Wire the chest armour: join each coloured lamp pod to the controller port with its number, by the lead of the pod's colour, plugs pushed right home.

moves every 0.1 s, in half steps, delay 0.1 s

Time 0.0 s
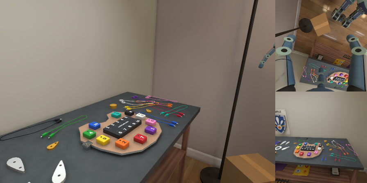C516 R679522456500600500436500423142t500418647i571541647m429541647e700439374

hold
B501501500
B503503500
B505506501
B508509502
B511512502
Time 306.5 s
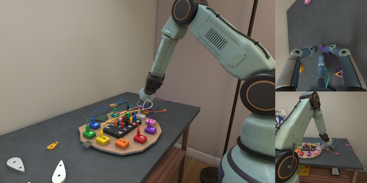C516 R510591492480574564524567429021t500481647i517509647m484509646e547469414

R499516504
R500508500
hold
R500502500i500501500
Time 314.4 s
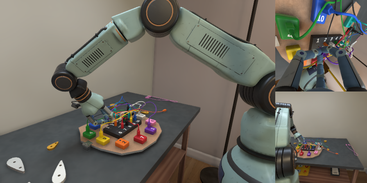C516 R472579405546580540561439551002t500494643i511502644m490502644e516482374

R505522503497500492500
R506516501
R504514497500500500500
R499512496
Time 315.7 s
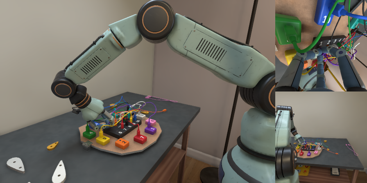C516 R472584405549578539558438552001t500495643i511503644m490503644e513486375

R502516502
R500522502
R500524502i473487480
R500524502m527487480
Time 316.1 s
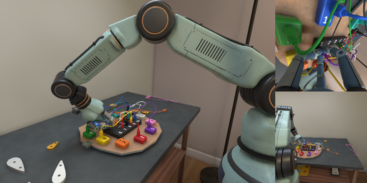C516 R472585405549578539558438552001t500496643i511503644m490503644e513487375

R500520500t500515490
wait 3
Rt500513491i473486481
Rm527486480
hold
Ri474486481
Rm526486481
R502510502t500506495i481490487m520490487
R502502502t500494501i494498497m506498497
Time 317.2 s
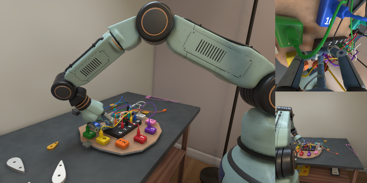C516 R472586405549578539558437552001t500497642i510505644m490505645e513487375

R500502502t500486504i504504502m495504502
R500502502t500485504i506505502m494506502
R500500502t500490503i506505502m494506502
R500494498t500491503m495505501
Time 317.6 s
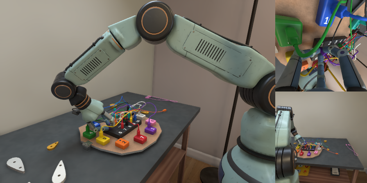C516 R472585405549578539558438552012t500488644i514507646m486507646e513487375

R489474491t500491503i501501501m496503501
R479452481t500492503
R470428474498498500500t500498501i499500500m501499500
R466414470497494496500t500502500
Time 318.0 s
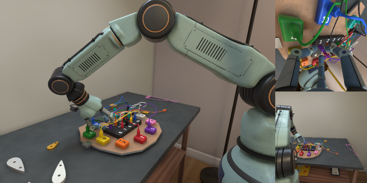C516 R470580403549578539558438552026t500478647i517510647m481512647e514485374

R475412479491486491500t500503499m502498499
R491420493484476488500
R512434515482472484500m501499500
R529450532482472484500
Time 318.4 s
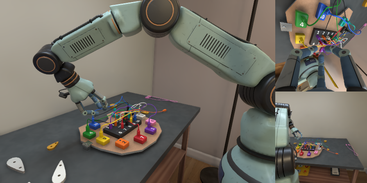C516 R465562399548579538549439562023t500480647i517510647m483510646e516481371

R538468539482472484500
R542476541482472484500
R542484541482472484500
R540486541480470485500
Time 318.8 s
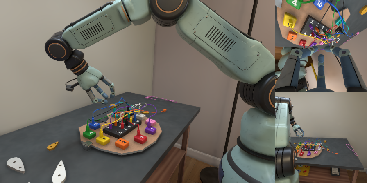C516 R472553406549578538527445579022t500481647i517510647m484509647e522473375

R538490541480470485500
R538492541482472484500
R538494539482472484500
R535492538482472486500
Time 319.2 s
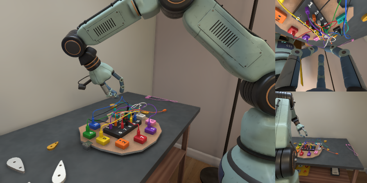C516 R481551415550578537503455589022t500481647i517510647m484509647e528467379

R535494536482472486500
R535496538482472484500
R533498536482472484500
R531498536482470484500
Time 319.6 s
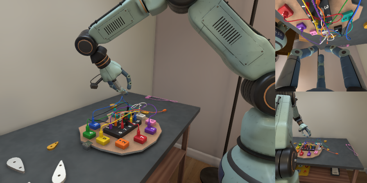C516 R489550423551578537479469593022t500481647i517510647m484509647e533463382

R531498536480470485500
R533498536480472487500
R533498536482472486500
R531500536482472484500
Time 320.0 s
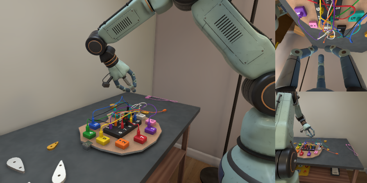C516 R497549432551577537454489588022t500481647i517510647m484509647e538460385

R531502536482470484500
R531502536482470484500
R531502536482472486500
R531504536482472486500
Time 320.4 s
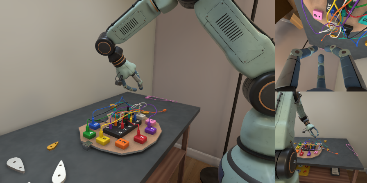C516 R503550439552577538437505577022t500481647i517510647m484509647e540458387

R531506536482472484500
R531508534482472484500
R531510534482470486500
R531512536482470484500
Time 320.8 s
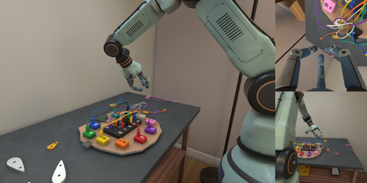C516 R510551447553576538424523561022t500481647i517510647m484509647e543458390

R531514534482472484500
R531518534482472484500
R531520534482472486500
R531524534480472487500
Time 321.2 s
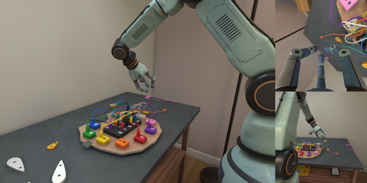C516 R517554455553576538416539539022t500481647i517510647m484509647e545458393

R529526534480472485500
R529530532482470484500
R528534530482470486500
R528536530482472486500
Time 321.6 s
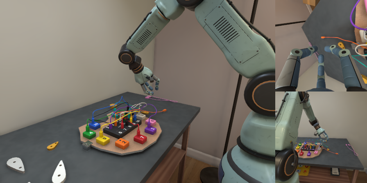C516 R524561463553575539416554510022t500481647i517510647m484509647e545460398

R526540531482472486500
R526544531482470484500
R528546530482470484500
R530550530482472486500
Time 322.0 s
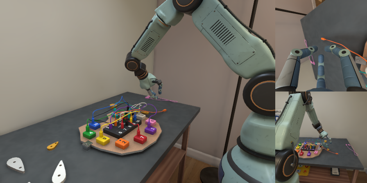C516 R530570469553575540424562484022t500481647i517510647m484509647e544464403

R531554532482472486500
R531556532482472486500
R528552530484476488500
R523544523489482491500
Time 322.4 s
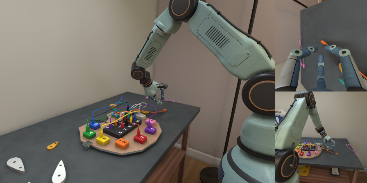C516 R537582476553575540436566460022t500481647i517510647m484509647e543470410

R518534514493490495500
R511524509498496498500
R505514503
hold
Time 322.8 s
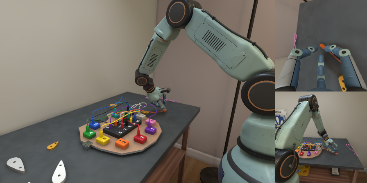C516 R540588479552575540441566453022t500481647i517510647m484509647e542473413

hold
hold
hold
R513508508502492500500
R522518515502486498500
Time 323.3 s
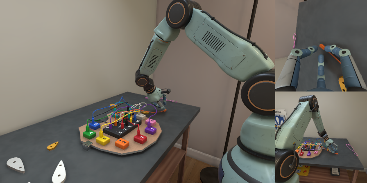C516 R540588479552575540441566453022t500481647i517510647m484509647e542473413

R520526513500488500500
R509526507500496500500
R502518502
R500508500
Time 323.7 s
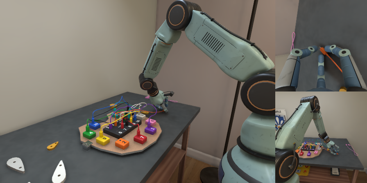C516 R544594482550575544445567450022t500481647i517510647m484509647e542475416

R500502500
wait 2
R500504500t500505500i495498500m505498500
R500506500
R500508502t500505500i496498500m505498500
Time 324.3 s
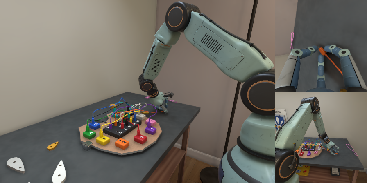C516 R544594482550575544445567450019t500482647i516509647m485508647e542475416

R500508502t500505500i496498500m505498500
R502508500t500503498i495499498m505498498
R502510500t500511494i484493491m515493491
Rt500518489i475489482m525489482
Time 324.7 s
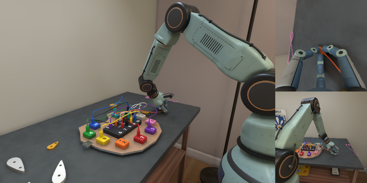C516 R544595482550575544445567450008t500488646i512504646m488504647e542476416

R500502502t500518489i474489481m526489480
R500492500t500520487i471488478m529488477
R500480500t500519487i470488477m530488476
R502458500t500517488i470488476
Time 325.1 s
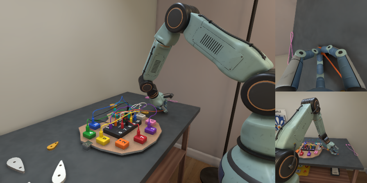C516 R544594482550575544445567450002t500494643i511502644m490501645e542475415

R502446500
R500450500i469488476m530488476
R500466500i469488475m531488475
R500482500
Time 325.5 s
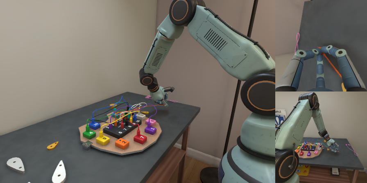C516 R544584482550575544445567450002t500494643i511502644m490501644e546469412

R500494500
hold
Ri468488475
Rm532488474
R498496498
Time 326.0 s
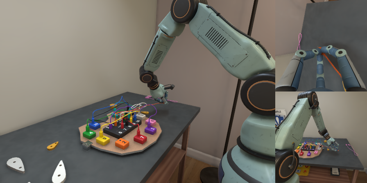C516 R544583482550575544445567450002t500494643i510502644m490501644e546468411

R487478494503506506500
R474458487508516511500
R463442481510522517500m532489474
R457434478513526520500i468489474
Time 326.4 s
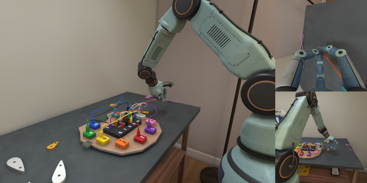C516 R540577480549576543438565457002t500494643i510502644m490502644e547466409

R454434474513530520500
R454444470513530520500i467489474
R455454468513530520500m533489474
R455462466511530521500m533489473
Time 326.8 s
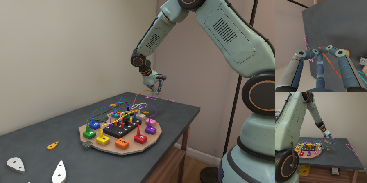C516 R530564474546579541421557479002t500494643i510502644m490502644e549459402

R455468464511530521500
R454472462513530522500i467489473
R456476462513530522500t500516489
R459478463513530520500
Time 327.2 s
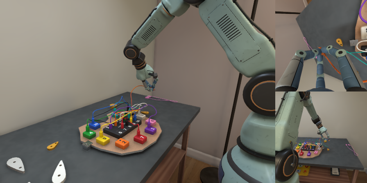C516 R519556465541583539410542506002t500494643i510502644m490502644e549456395

R458480461513530520500m534489473
R460484459513530520500m534489472
R462486457513530522500i466489472
R464488456513528522500
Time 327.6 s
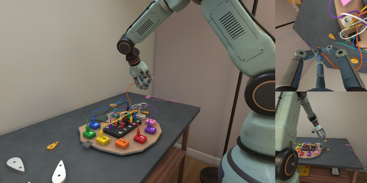C516 R511553457537585538408528527002t500494643i510502644m490502644e549455392

R468490456513528520500t500515490
R469494454513530520500
R469496452511530521500
R471498451511530523500
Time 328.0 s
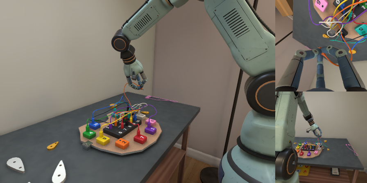C516 R504551447532586539413510549002t500494643i510502644m490502644e549453388

R475498449513530522500
R477500449513530520500
R479504448513528520500
R479506446513528522500m535489471
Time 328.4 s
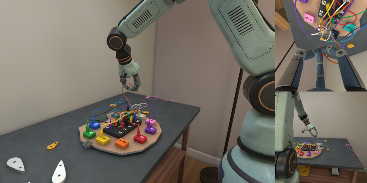C516 R498551435527587542428489569002t500494643i510502644m490502644e550451382

R480506444513530522500t500514491
R482508444513530520500i465489471
R485510446511530521500
R484510444511530523500
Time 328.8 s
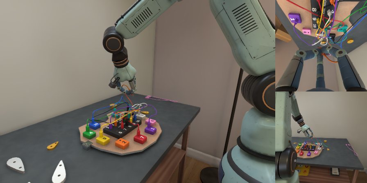C516 R494553424523586545446473579002t500494643i510502644m490502644e550450379

R484512442513530522500i466489472m535490471
R484514442513530520500
R484516440513530520500i465489472
R486518439513530520500t500513492
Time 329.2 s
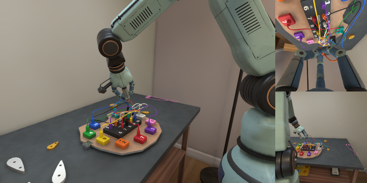C516 R490556410519585549473456586002t500494643i510502644m490502644e547450374

R487522437513528522500m535490472
R489526435511530523500
R491530435511530521500i466490473
R491534433513530520500t500513492m534491473
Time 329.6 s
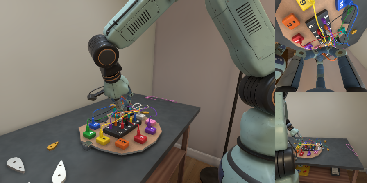C516 R488560398517583553497447585002t500494643i510502644m490502645e544452370

R491542431513530520500t500512492
R493550432513528520500
R495556450510522517500t500512493i466491474
R496556472506516513500
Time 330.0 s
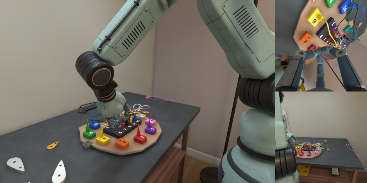C516 R486572383516580558524440576002t500494643i510503644m490502645e534459362

R498544488503510508500
R499530496t500511493m534491474
R500514500i467491474m533492474
Ri467491475m533492475
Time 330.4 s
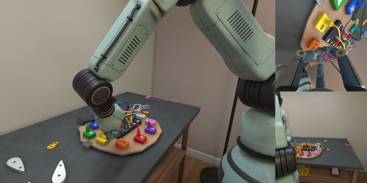C516 R486579382516580558530440574002t500494643i510503644m490502645e530462360

Rt500510494
R500500500
hold
hold
R500512502501500494500i468492476m533493476
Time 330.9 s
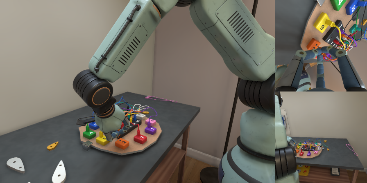C516 R486579382516580558530440574002t500494643i510503644m490502645e530462360

R503524504502500488500t500509495
R503524504
R505516503m532493476
R504512499
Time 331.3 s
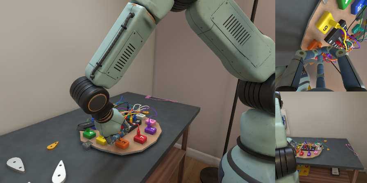C516 R486582382521578559526438574002t500493644i510503644m490502645e527466360

R502514498t500508495
R500514498
R500512500500500498500t500506496i468491477m532492477
R500510502i468490476m532491476
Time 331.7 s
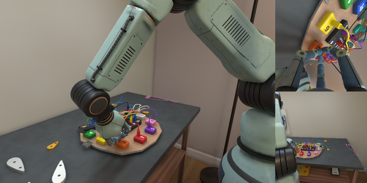C516 R487584382520578559526437573002t500495643i510505644m490504645e526467359

Ri467490475m533491475
R500508502t500506496
hold
hold
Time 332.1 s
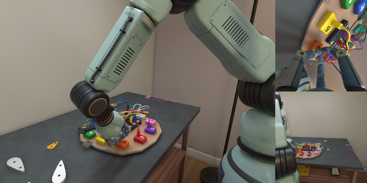C516 R487584382521578560526437573002t500495642i510505644m490504645e526467359

Ri467490474
R500512502m534491474
R500518500i466490474
R500522500i466489473m534490473
R500524500t500516488i470483475m530483474
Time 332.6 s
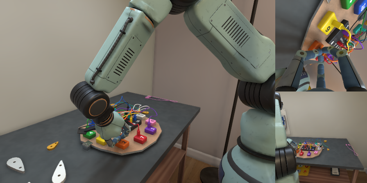C516 R487585382521577560526437573002t500496642i510506644m490505645e525468359

Rt500516488i469482474m531483473
R500516500i468482473m532482473
Rt500515489i468482472m533482472
Rt500515488i467482471m533482471
hold
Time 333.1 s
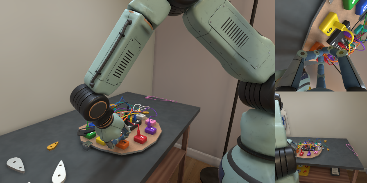C516 R487586382521577560526437573000t500499640i510505644m490505644e525469359

R500516500
Rt500515488i466481470m534481470
Rt500515488m534481469
Ri466481469
R500512500t500508494i480489487m520489487
R500504500t500499500i499500500m501500500
R500502500t500498500i501501500m498501500
R500502500t500496500i503502500m497502500
R500500502
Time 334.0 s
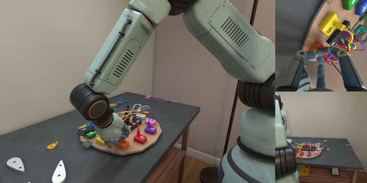C516 R487586382521578559526437573004t500498640i512507645m488506645e525468359

R500496502i501500500
R497482494
R493460481i499499500
R490438471500502502500t500494504i501501501m499501501
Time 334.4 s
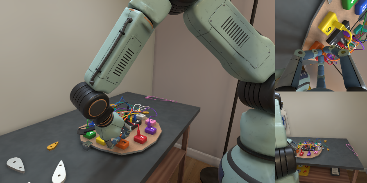C516 R486583381521578559526437573008t500495640i514507645m486507645e527466359

R487416467499504506500t500491505m498501501
R495412497495510511500t500490505i502502501m498502501
R510424545494514513500t500493503
R523442584492518517500t500495502i502501501m499501501
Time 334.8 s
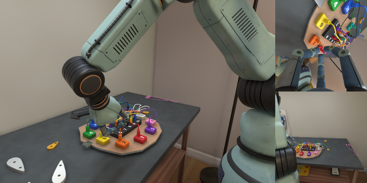C516 R484568377519580557531440573015t500487645i515508646m485508646e534459359

R530460599493520519500
R532470601493520521500
R530476603491522523500t500499500
R530480605491522523500
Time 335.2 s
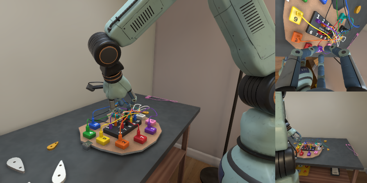C516 R490558397515585550550450571021t500482646i516509646m484509647e548449370

R531484607491524525500
R530488605489524526500
R530490603489524526500
R530492605491524525500
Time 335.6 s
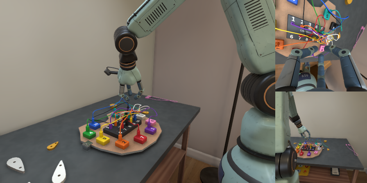C516 R496555419506591540570467564021t500481646i516509646m484509647e559445376

R530496601491526525500
R527500597492526527500
R527502597492524527500
R530506599490524528500
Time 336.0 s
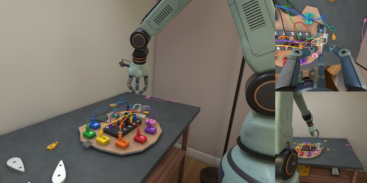C516 R502554441495594533585487550021t500481646i516509646m484509647e564444381

R529510597489524526500
R527514597491526525500
R527518595491526525500
R527522593490524528500
